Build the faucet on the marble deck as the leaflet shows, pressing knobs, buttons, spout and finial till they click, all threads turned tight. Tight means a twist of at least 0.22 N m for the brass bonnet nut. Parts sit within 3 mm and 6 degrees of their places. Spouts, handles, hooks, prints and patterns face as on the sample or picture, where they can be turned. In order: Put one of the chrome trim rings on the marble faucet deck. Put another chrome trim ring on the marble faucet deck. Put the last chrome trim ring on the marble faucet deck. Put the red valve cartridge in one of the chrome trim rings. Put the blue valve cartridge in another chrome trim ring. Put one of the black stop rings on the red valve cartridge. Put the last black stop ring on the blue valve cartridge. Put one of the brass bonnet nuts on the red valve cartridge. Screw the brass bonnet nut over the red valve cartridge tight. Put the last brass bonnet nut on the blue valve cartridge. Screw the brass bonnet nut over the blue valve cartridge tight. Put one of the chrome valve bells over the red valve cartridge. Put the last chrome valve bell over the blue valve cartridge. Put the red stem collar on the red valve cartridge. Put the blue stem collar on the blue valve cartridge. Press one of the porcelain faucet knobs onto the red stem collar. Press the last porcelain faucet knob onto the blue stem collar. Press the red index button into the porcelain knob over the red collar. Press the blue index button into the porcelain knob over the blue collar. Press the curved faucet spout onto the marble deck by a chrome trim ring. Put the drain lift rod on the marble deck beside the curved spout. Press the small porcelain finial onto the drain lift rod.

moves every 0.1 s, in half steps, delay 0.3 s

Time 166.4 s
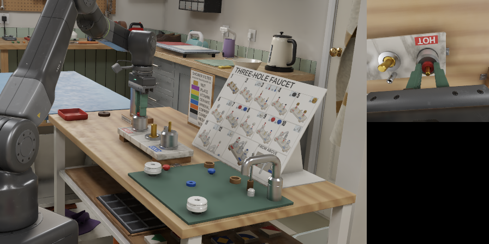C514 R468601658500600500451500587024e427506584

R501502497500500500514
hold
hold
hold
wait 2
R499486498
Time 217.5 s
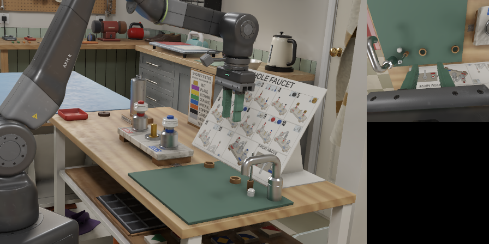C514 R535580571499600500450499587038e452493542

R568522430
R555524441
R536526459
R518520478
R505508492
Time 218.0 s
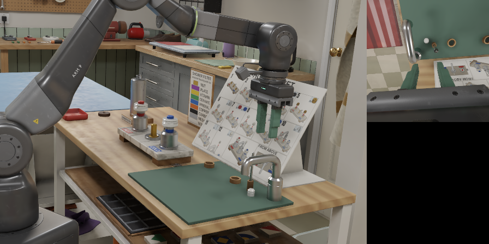C514 R555584551499600500450499587038e467501537

R499498498499500498500
hold
hold
hold
hold
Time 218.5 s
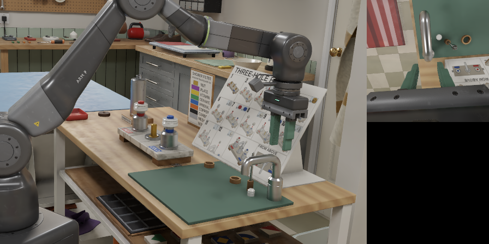C514 R561588545500600500450500587038e472504535

R496498501
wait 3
R496516500
R496536500
R496552500500502500500
R496556500
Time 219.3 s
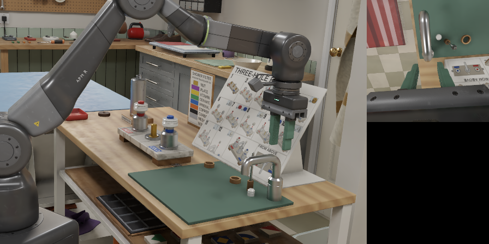C514 R561588545500600500450500587038e472504535

R497550499
R497540499
R497530499
R498520501
R498508501
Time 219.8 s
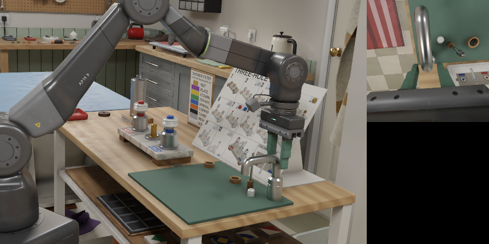C514 R560601545500600500451500587038e475507536

hold
R497498499500500500463
hold
hold
hold
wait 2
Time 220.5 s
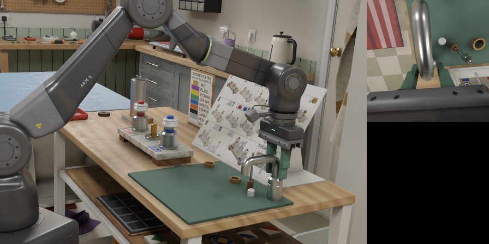C514 R561607545500600500451500587038e477509537

R496494500
R496478500
R496456500
R497438499
R498430501
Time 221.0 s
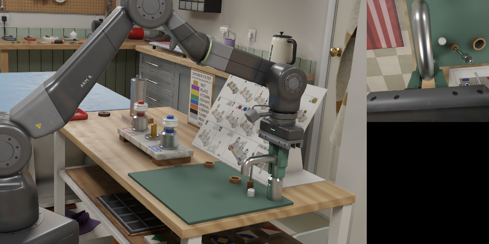C514 R561607545500600500451500587021e477509537

R495422504
R488414509
R472418528
R454426549
R440442563
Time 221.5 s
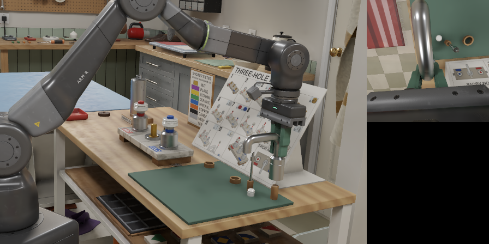C514 R560591546500600500451500587021e472504536

R434454570
R431464573
R430470575
R428476576
R428480576499500503500
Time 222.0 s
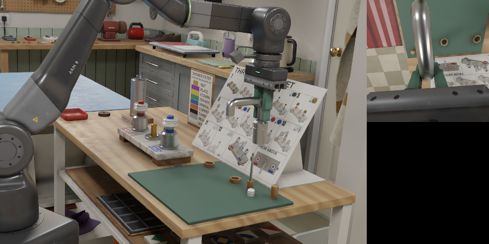C514 R548574559500600500451500587021e460496539

R428484576
R428486576
R428490576
R428492576
R426496577
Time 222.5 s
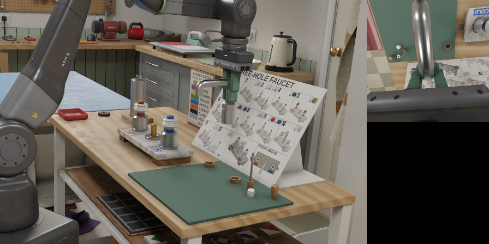C514 R530568580499600499451501587021e447491544

R426498577
R428502576
R428506576499498503500
R428510576
R430514575
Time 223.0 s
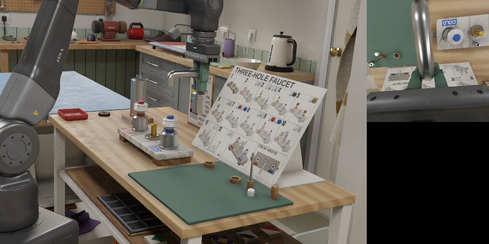C514 R510567602499600499451501587021e437489549

R431522573
R433530572
R437540566
R446550556
R464548535
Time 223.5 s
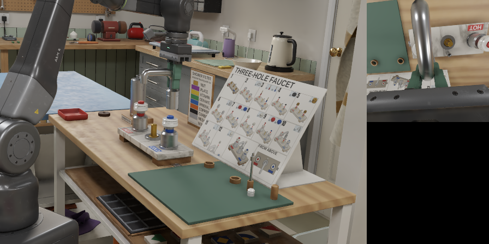C514 R492571623499600498450501587021e432491558

R482540515
R495520504
hold
hold
hold
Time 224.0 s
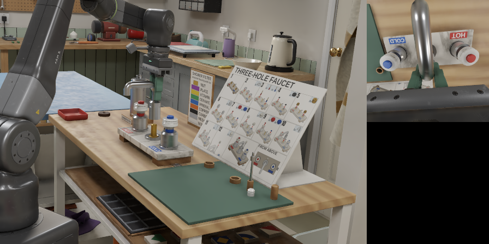C514 R480584636499600498450501587021e429494566

hold
hold
R500498496
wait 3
R499500498500502500500
R499506498501502502500
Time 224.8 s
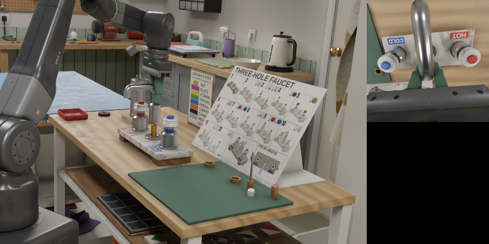C514 R480585636498600498450501587021e429495567

R499514498
R499518498
R499522498
R499524498
R499522498
R499516498
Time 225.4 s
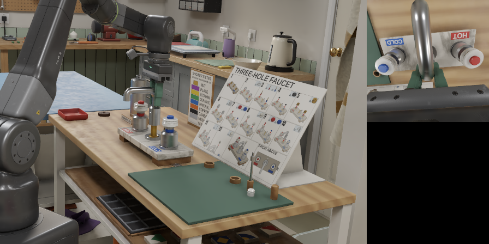C514 R480588636498600499451500587021e430495567

R499508498
hold
hold
hold
R499504498
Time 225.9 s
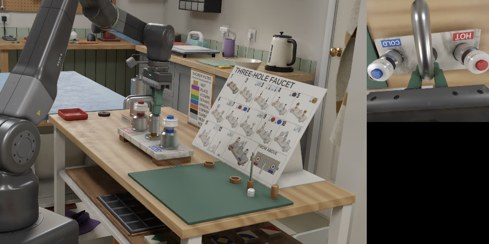C514 R480594636498600499451500587021e431496569

R499514498
R499516498
R499514498
R499512498502500499500
R499520498
R499526498
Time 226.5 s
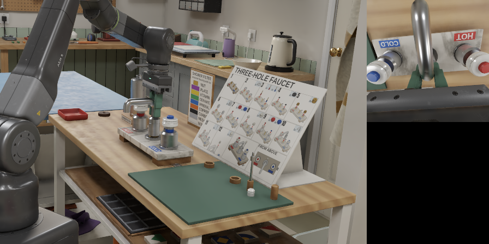C514 R480596636498600499451500587021e431497570

R499530498
R499532498
R499528498
R499516498
R499504498
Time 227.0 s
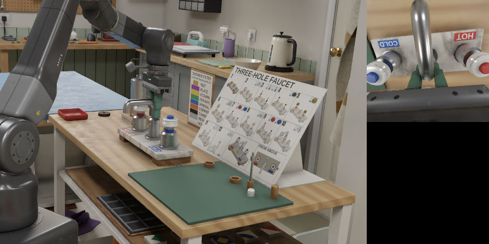C514 R480597636498600499451500587021e432497571

R499500498
hold
hold
R499496498
R499494498
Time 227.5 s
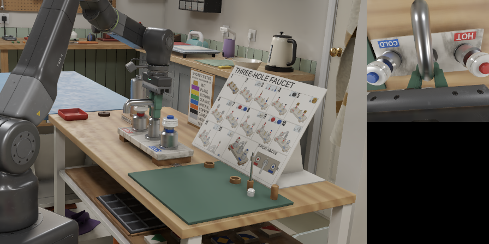C514 R480597636498600499451500587021e431497570

hold
hold
R499496498500500500513
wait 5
R499486498
R499464498
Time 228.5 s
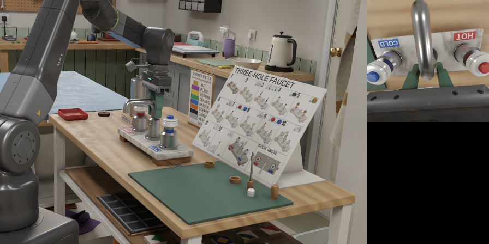C514 R480596636498600500451500587034e431497570

R500438496
R504414494
R519410478
R540426453
R556450434
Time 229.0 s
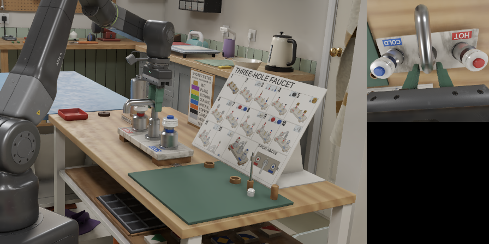C514 R480589636498600499451500587034e430495567

R563472423
R568488419500500500497
R567496417499500498500
R567502417
R567508417
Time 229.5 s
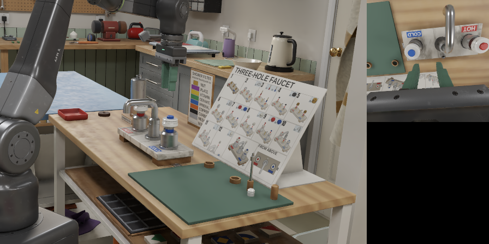C514 R492572623498600500451499587034e432491557

R568512419
R566514420
R565516418499500498500
R565518418
R564522420
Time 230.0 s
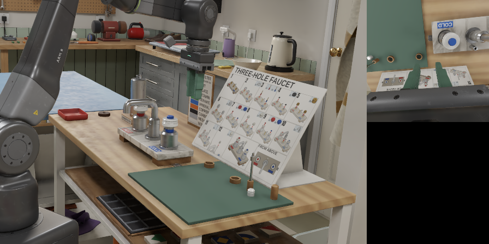C514 R511573601498600500451499587031e439490550

R565524422499498498500
R564526420
R562528421
R561532424
R558538427
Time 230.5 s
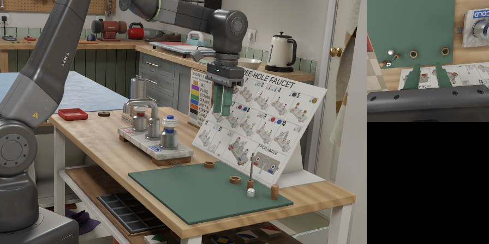C514 R529579579499600500450500587031e448492544

R548540439
R531534458
R513522478
R502510493
hold
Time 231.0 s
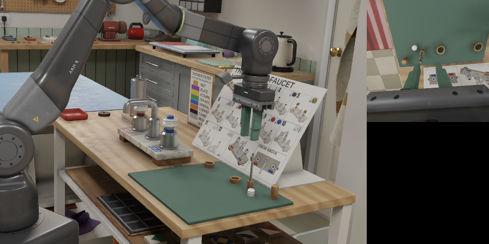C514 R545589559499600500450500587031e461498540

hold
hold
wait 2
R496496501
hold
hold
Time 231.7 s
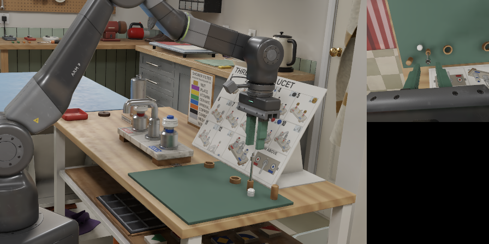C514 R547593556500600499450500587031e464499539

hold
R496514500
R495530498
R497536497
R497532499
R497526499
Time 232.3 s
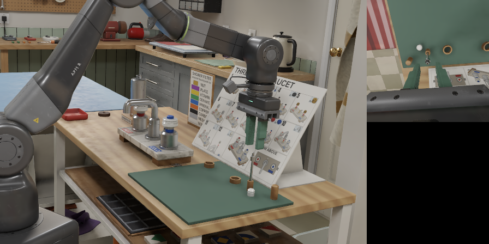C514 R547593556500600499450500587031e464499540

R497520499
R497510499
hold
hold
R498498501502500499469
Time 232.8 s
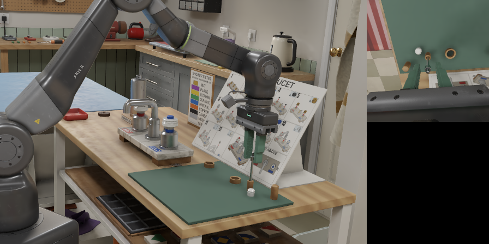C514 R547602556499600499450500587031e466501541

hold
hold
hold
hold
hold
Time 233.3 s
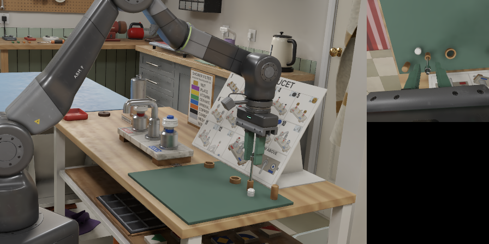C514 R547603556500600500450500587018e466501540

R496486500
R496468500
R497450499
R496440501
R486440518
R464450548
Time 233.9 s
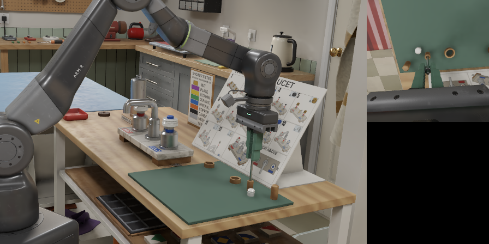C514 R547599556500600500450500587011e465500540

R450462570
R444470579
R441476582500500500500
R439482583
R439484583
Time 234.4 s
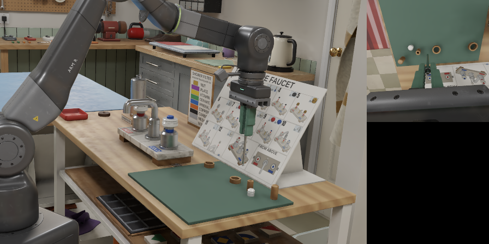C514 R541586565500600500450500587011e457495541

R441484582
R439486583
R440488585
R440490585
R440492585
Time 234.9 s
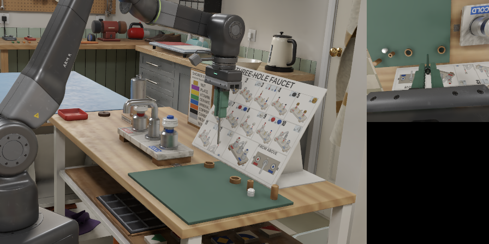C514 R525581588500600500450500587011e447493548

R439494583
R441496582
R441498582
R439500583
R441504582
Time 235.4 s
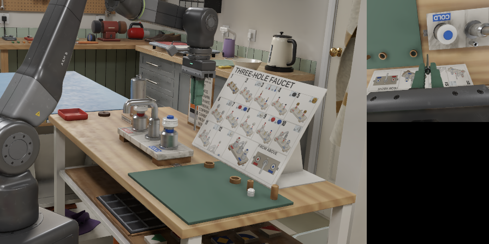C514 R509579612500600500450500587011e440493556

R443510581
R453514567
R468518544
R482516522
hold
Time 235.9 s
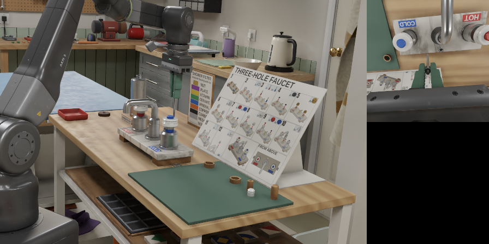C514 R494580635500600499450501587011e435497567

R497500499
R499498498
hold
hold
hold
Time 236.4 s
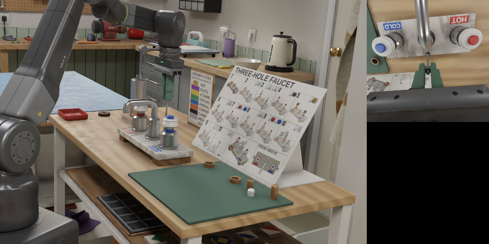C514 R489583641500600500450500587011e434499571

R501498497
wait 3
R499502498
R499508498
R499514498
R499518498
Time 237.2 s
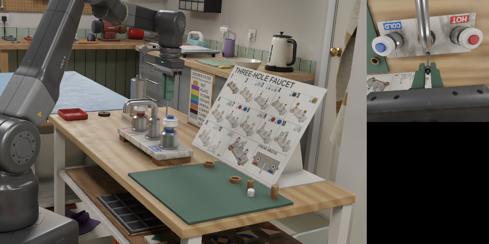C514 R490584641500600500450500587011e434499571

R499524498
R499526498
R499526498
R499524498
R499520498
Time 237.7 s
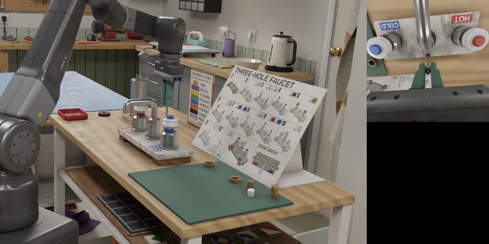C514 R490589641500600500450500587011e435500573

R499514498
R499508498
hold
hold
R499502498500500500515
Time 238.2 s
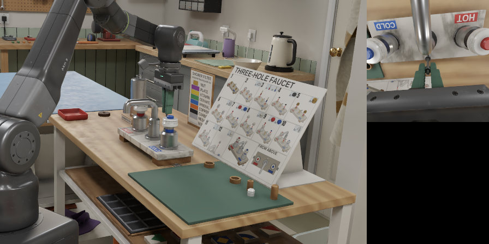C514 R490595641500600500450500587011e436501574

hold
hold
hold
R499484496
R499462496
R506440487
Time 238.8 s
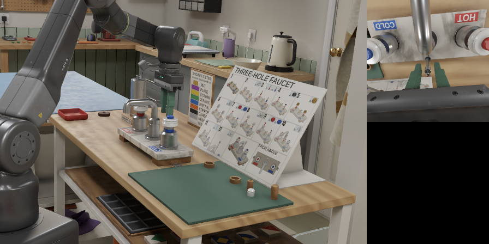C514 R490595641500600500450500587026e436502574

R517424472
R530424450500496500500
R540440431500492500500
R549460420500488500503
R553476414500486500500
